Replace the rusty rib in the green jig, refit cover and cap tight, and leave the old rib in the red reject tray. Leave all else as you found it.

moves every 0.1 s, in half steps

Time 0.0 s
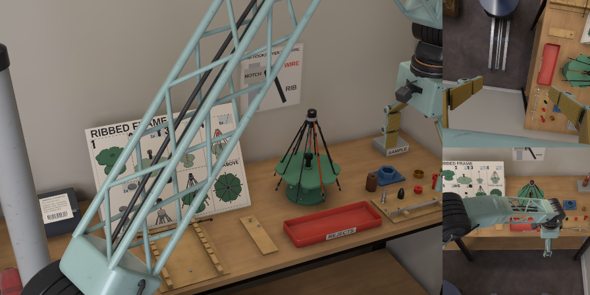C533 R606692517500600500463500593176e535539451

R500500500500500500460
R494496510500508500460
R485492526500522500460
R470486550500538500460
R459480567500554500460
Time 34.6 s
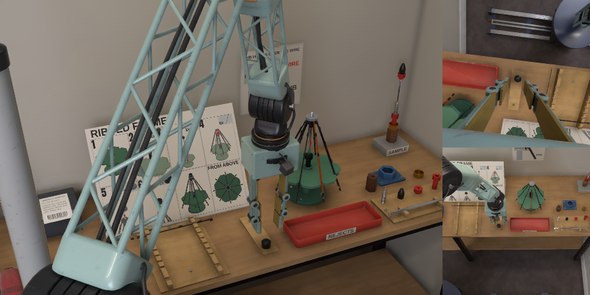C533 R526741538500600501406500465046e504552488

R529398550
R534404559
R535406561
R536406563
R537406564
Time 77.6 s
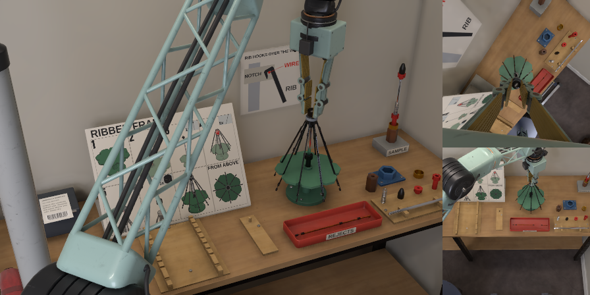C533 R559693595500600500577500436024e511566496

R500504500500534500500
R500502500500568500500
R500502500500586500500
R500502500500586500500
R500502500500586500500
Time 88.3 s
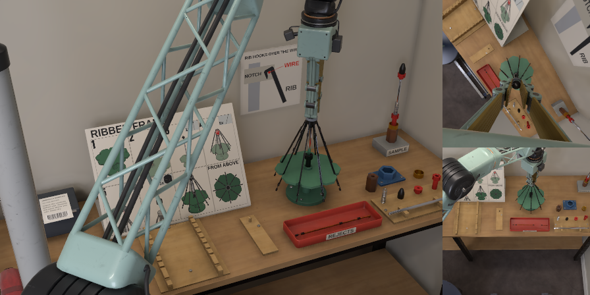C533 R559694595500600500540500592024e511566496

R497500499500586500500
R497500499500586500500
R497500499500586500500
R497500499500586500500
R498500501500586500500
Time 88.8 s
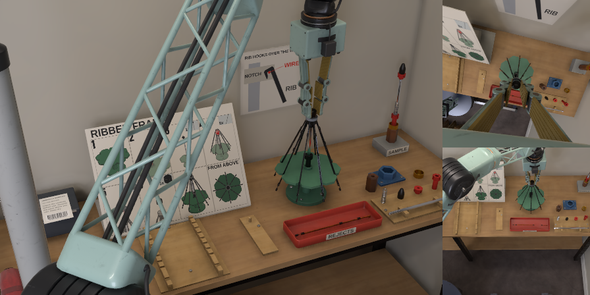C533 R559694595501600500590499544024e511566496

R498500501500584500500
R498500501501586502500
R498500501501574502510
R498500501500544500500
hold
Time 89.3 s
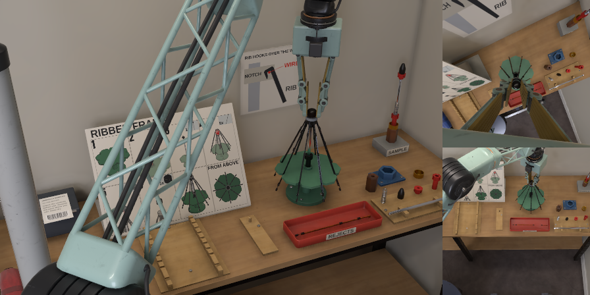C533 R559694595501600500598499480024e511566496

hold
hold
R502500499501500502500
R500500500501490502500
R500500500500458500500
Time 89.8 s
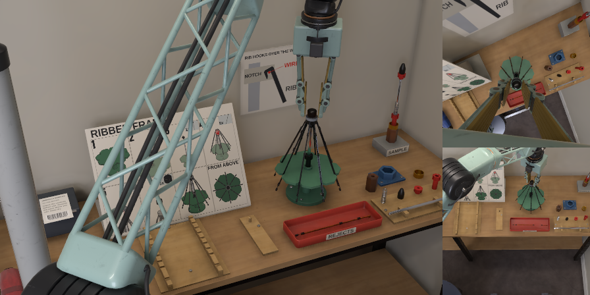C533 R559694595500600500599500485034e511566496

R500500500500430500500
R500500500500416500500
R502500499500414500500
R500500500500414500500
R500500500500414500500
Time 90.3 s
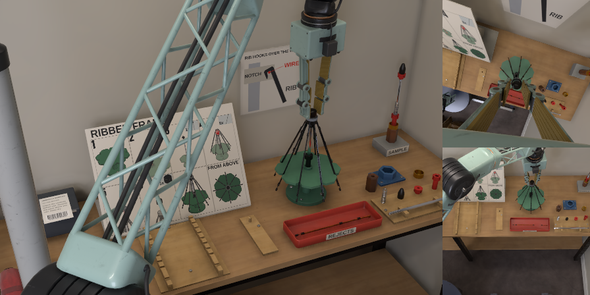C533 R559694595500600500582500557034e511566496

R500500500500414500500
R500500500500414500500
R500500500500414500500
R500500500500414500500
R500500500500416500500
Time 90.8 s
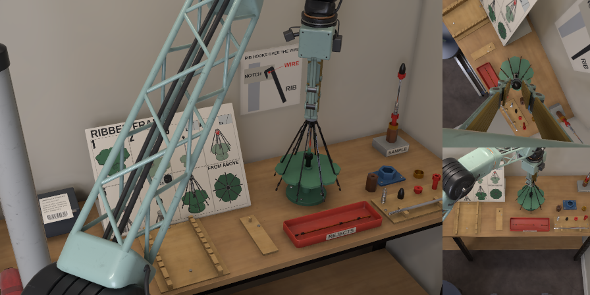C533 R559694595500600500518500598034e511566496

R500500500500416500500
R500500500500414500500
R500500500500414500500
R500500500500414500500
R500500500500416500500
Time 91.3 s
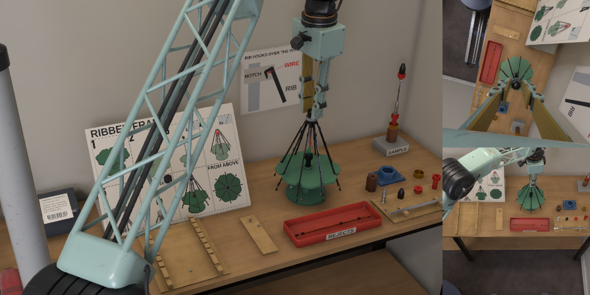C533 R559694595500600500444500583034e511566496

R500500500500416500500
R500500500500414500500
R500500500500414500500
R500500500500414500500
R500500500500414500500
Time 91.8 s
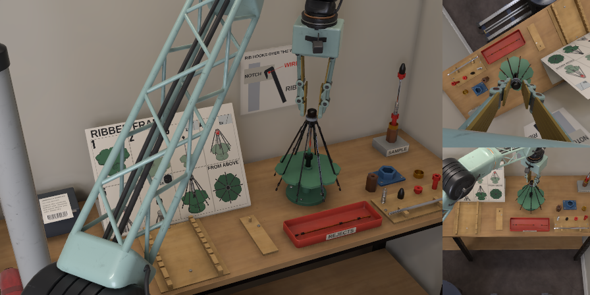C533 R559694595500600500402500521034e511566496

R500500500500414500500
R500500500500416500500
R500500500500414500500
R500500500502414499500
R500500500502414499500
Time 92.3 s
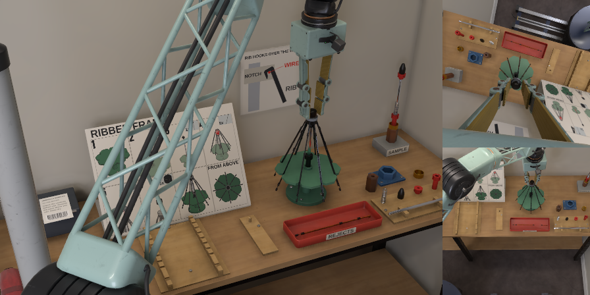C533 R559694595500600500416500446034e511566496

R500498500500416500500
R500500500500414500500
R500500500500414500500
R500500500500414500500
R498500501500430500466
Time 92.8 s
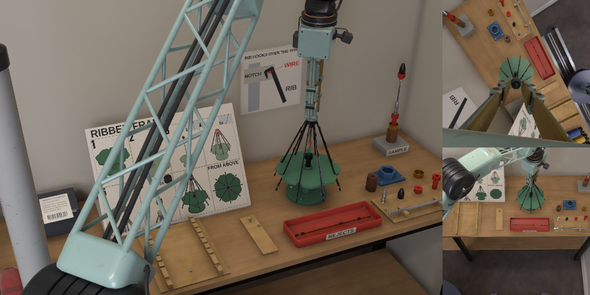C533 R559693595500600500470500405034e511566496

R500502500500464500500
R500498500500490500500
hold
hold
hold
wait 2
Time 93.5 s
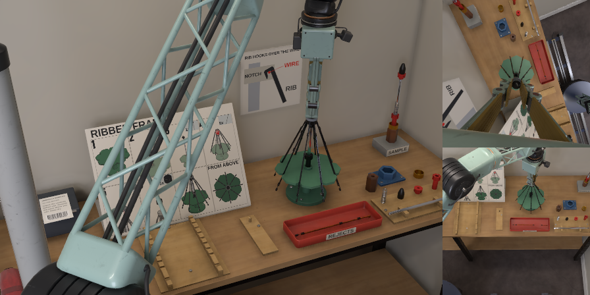C533 R559694595500600500486500401024e511566496

R500500500500534500500
R500500500500568500500
R499500498500586500500
R499500498500586500500
R499500498500586500500
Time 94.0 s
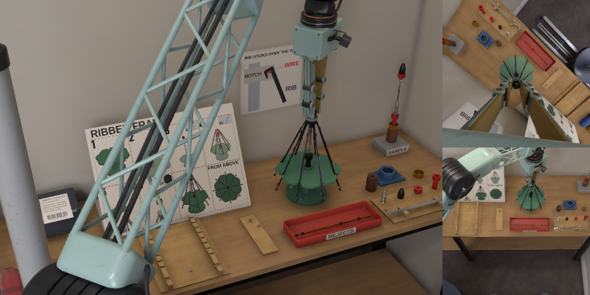C533 R559694596500600500436500423024e511566496

R499500498500586500500
R499500498500586500500
R499500498498584501500
R499500498498584501500
R499500498500586500500
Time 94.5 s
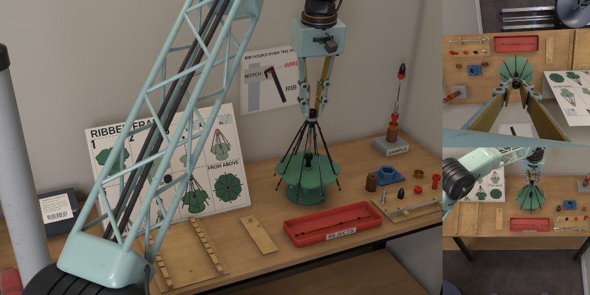C533 R559694596500600500401500489024e511566496

R498500496500586500500
R498500496500586500500
R498500496498584501500
R498500496498584501500
R498500496498586501500
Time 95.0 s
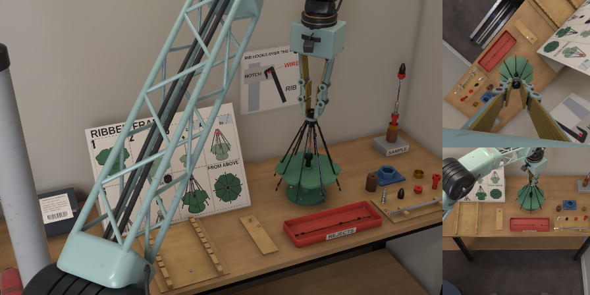C533 R559694596500600500421500562024e511566496

R496500497500586500500
R496500497500586500500
R496500497500586500500
R497500499498586501500
R497500499499586503500
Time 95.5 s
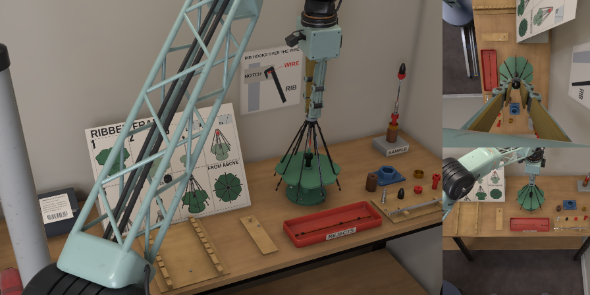C533 R559694595501600500487500599024e511566496

R497500499501586502500
R497500499500584500500
R497500499500584500500
R497500499500586500500
R497500499500586500500
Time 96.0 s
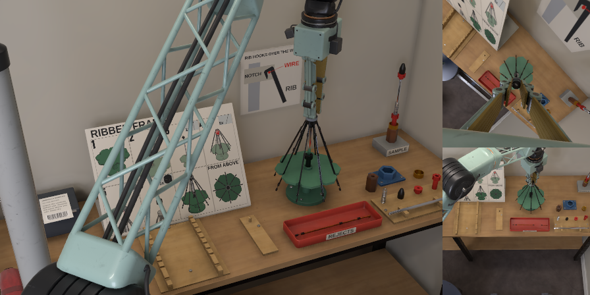C533 R559694595500600500560500580024e511566496

R496500502500586500500
R497500499500586500500
R498500501500586500500
R498500501500584500500
R498500501500584500500
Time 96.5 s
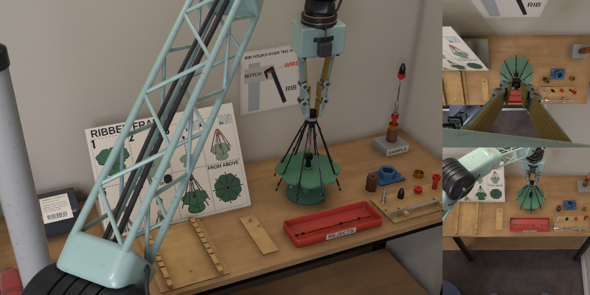C533 R559694595500600500599500515024e511566496

R498500501500574500510
R498500501500544500500
R498500501500516500500
hold
R500500500500488500500
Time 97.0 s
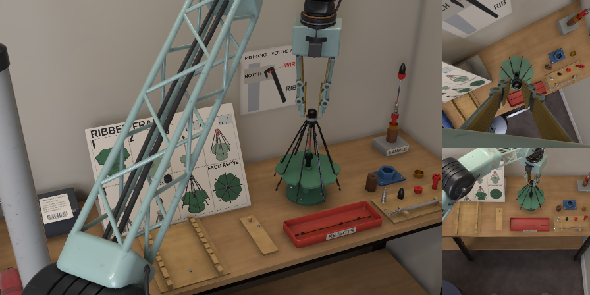C533 R558694595500600500598500479034e511566496

R500500500500458500500
R500500500500430500500
R500500500500416500500
R500500500500412500500
R500500500500414500500
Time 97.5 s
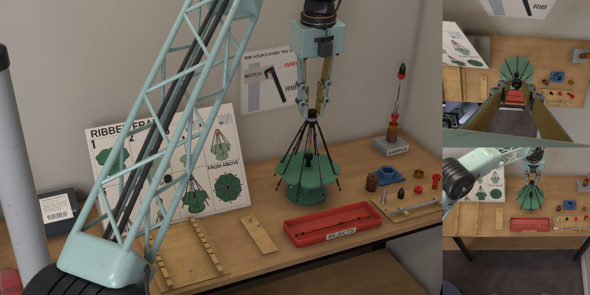C533 R559694595500600500593500537034e511566496

R502500499500414500500
R502500499500414500500
R500500500500414500500
R500500500500414500500
R500500500500414500500
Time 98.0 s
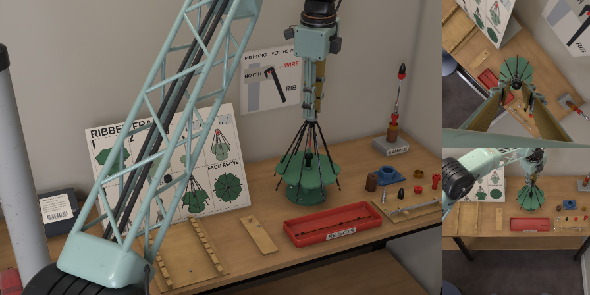C533 R559694595500600500540500591034e511566496

R500500500500416500500
R500500500498416501500
R500500500498414501500
R500500500500414500500
R500498500500414500500
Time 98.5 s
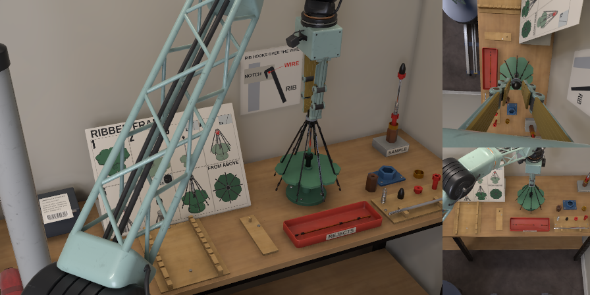C533 R559694595500600500466500594034e511566496

R500498500500414500500
R500502500500414500500
R500500500500414500500
R500500500500414500500
R500500500500416500500
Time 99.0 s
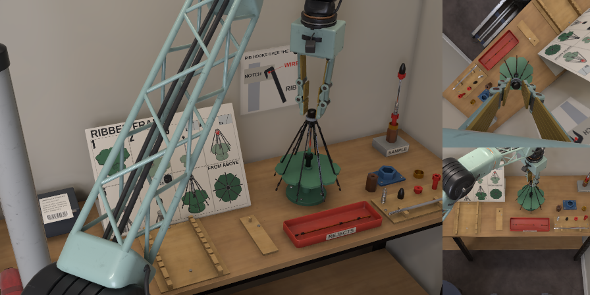C533 R559694595500600500409500542034e511566496

R500500500500416500500
R500500500500414500500
R500500500500414500500
R500500500500414500500
R500500500500416500500
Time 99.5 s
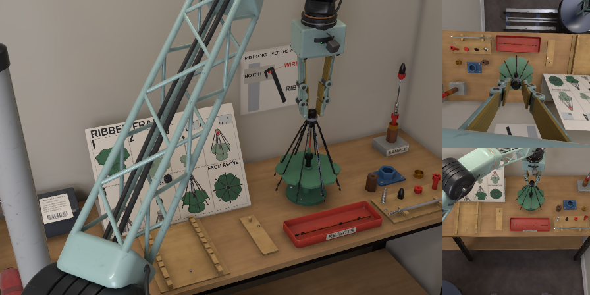C533 R559694595500600500406500467034e511566496

R500500500500416500500
R500500500500414500500
R500500500500414500500
R500500500500414500500
R500500500500414500500
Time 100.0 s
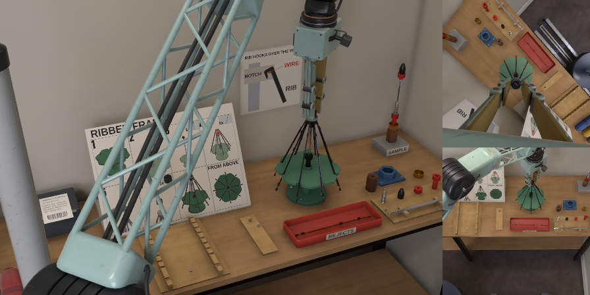C533 R559694595500600500455500411034e511566496

R500500500500430500466
R500500500500462500500
hold
hold
hold
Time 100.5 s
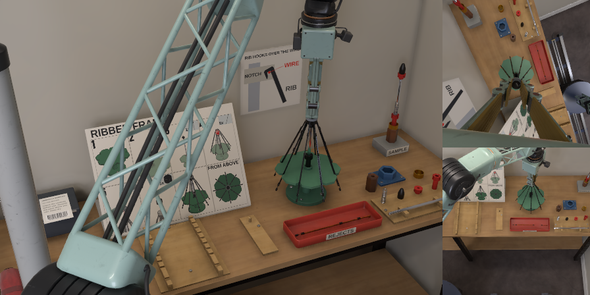C533 R559694595500600500486500401024e511566496

hold
R500500500500516500500
R500500500500548500500
R499500498500574500500
R499500498500584500500
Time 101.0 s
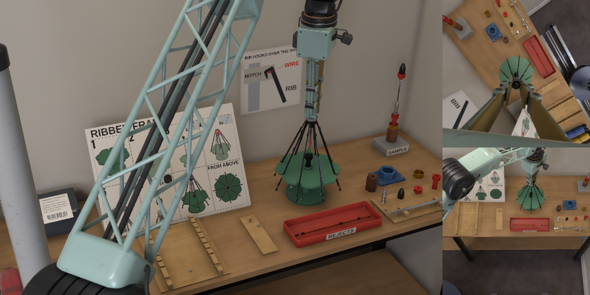C533 R559694595500600500458500409024e511566496

R499500498500582500500
R499500498500584500500
R499500498500584500500
R499500498500584500500
R499500498500584500500
